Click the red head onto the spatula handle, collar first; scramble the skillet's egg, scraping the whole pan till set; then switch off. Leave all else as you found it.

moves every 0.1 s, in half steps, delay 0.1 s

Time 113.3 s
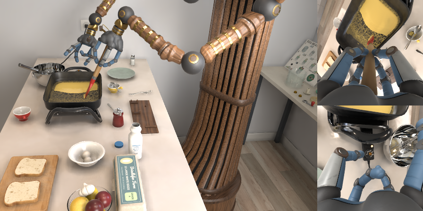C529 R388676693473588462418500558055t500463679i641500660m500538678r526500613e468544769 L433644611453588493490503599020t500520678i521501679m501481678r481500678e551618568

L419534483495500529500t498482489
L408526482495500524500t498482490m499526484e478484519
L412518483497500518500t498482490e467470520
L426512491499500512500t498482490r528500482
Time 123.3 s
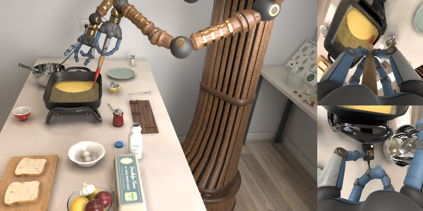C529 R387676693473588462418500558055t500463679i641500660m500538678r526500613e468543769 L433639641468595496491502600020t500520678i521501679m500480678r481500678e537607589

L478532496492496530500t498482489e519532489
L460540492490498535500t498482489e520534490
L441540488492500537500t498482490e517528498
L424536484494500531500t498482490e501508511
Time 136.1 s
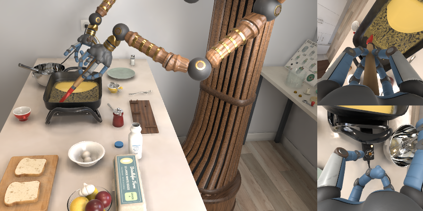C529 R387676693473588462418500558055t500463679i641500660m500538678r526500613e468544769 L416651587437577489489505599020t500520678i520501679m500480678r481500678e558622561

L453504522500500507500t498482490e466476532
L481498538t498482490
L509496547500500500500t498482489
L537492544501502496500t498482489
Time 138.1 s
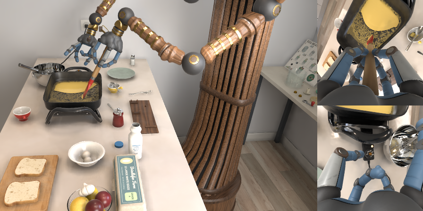C529 R388676693473588462418500558055t500463679i641500660m500538678r526500613e468543769 L432645611452587492489503599021t500521678i521501679m500481678r481500678e551619568

L412530483495500526500t498482489i471500482m500526483r530500480e491498515
L409522483497502520500t498482489e477482520
L417516484496502515500t498482489e471472525
L432508496497500510500t498482489m500526484r529500481e468470531
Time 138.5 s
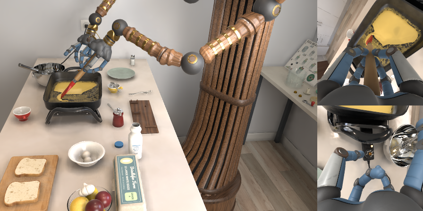C529 R387676693473588462418500558055t500463679i641500660m500538678r526500613e468544769 L412651607437577489489505599020t500521678i520501679m500481678r481500678e551620571

L454504520500500507500t498482489e469474537
L481498538t498482489e477484533
L507494546t498482489e488494526
L537490541501500498500t498482489e500506510
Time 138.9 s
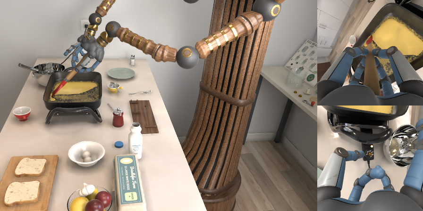C529 R387676693473588462418500558055t500463679i641500660m500538678r526500613e468543769 L404653612435575489489505599020t500521678i520501679m500481678r481500678e545615577

L566486526502500494500t498482489
L586484516503500487500t498484490i474500484m500523486r526500483
L596476516503500482500t498482489i471500482m500526484r529500481
L592470515504500475500t498482489r530500480e500496490
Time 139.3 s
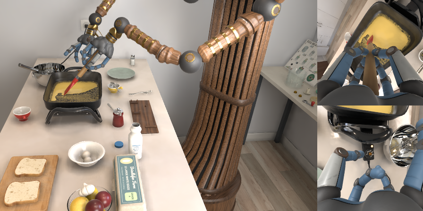C529 R388676693473588462418500558055t500463679i641500660m500538678r526500613e468543769 L419650619439579490489504599020t500521678i521501679m500481678r481500678e549620575

L579466515506500466500t498482489r529500481e480470497
L558464509508500460500t498482489
L540464508508500460500t498482489
L521470516505500464500t498482489
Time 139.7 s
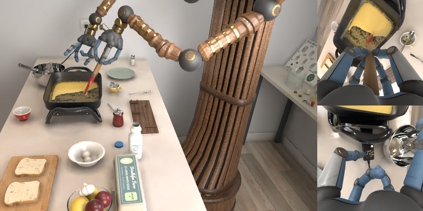C529 R388676693473588462418500558055t500463679i641500660m500538678r526500613e468544769 L434643621459591494490502599020t500521678i520501679m500481678r481500678e548617574

L500478530506500469500t498482489
L494484541504500485500t498482490
L500490546498500506500t498482489
L504494534497500513500t498482489
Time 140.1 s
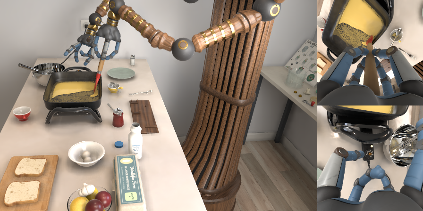C529 R387676693473588462418500558055t500463679i641500660m500538678r526500613e468544769 L435640628474596496490501599020t500521678i520501679m500481678r481500678e539607581

L506494515t498485491i475500485m500522487r525500484
Lt498487493i478500488m500519490r522500487
Lt498486493r523500486
Lt498484491i475500485m500522487r526500483
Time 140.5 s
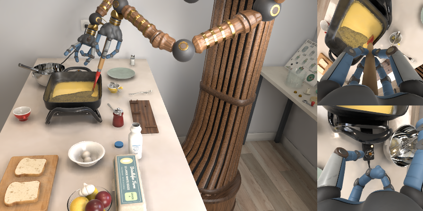C529 R388676693473588462418500558055t500463679i641500660m500538678r526500613e468543769 L435639631469595495490502599021t500521678i521501679m500480678r481500678e540609582

Lt498482490i472500483m500525485r528500482
Lt498482489i471500481m500526483r530500480
Lt498482489
Lt498482490
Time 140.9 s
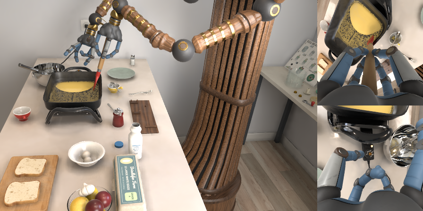C529 R387676693473588462418500558055t500463679i641500660m500538678r526500613e468544769 L435640632470595496490502599020t500521678i521501679m501481678r481500678e540609582

Lt498482490r528500482
Lt498482490
Lt498482489m499526484r529500481
L504496501499500502500t498482489
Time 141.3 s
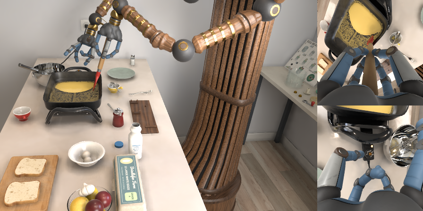C529 R387676693473588462418500558055t500463679i641500660m500538678r526500613e468543769 L435640632470595496490501599020t500521678i521501679m501481678r481500678e540609582

Lt498482489
Lt498482489r528500481
Lt498482490
Lt498482490
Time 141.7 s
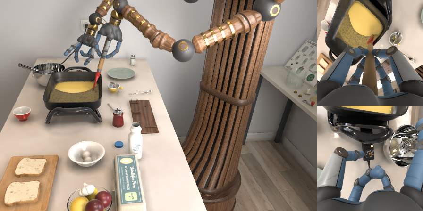C529 R387676693473588462418500558055t500463679i641500660m500538678r526500613e468543769 L435639632469595495490502599020t500521678i521501679m500481678r481500678e540609582

L497506498498500509500t498482489r528500482
L485522496493502522500t498482489e516522489
L472534494490502533500t498482489i471499482e523532487
L455538490492500537500t498482489e523536493
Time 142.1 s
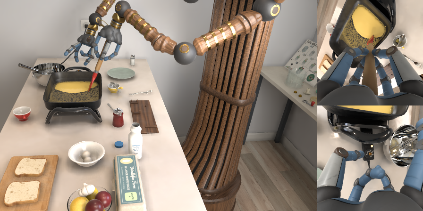C529 R387676693473588462418500558055t500463679i641500660m500538678r526500613e468543769 L431643631459591492490504599020t500520678i521501679m500481678r481500678e542612581

L434538487494500534500t498482490e512522504
L415532483496500528500t498482490m500526484e493498515
L409524481496500522500t498482490i471500482
L413516481496500515500t498482489r529500481
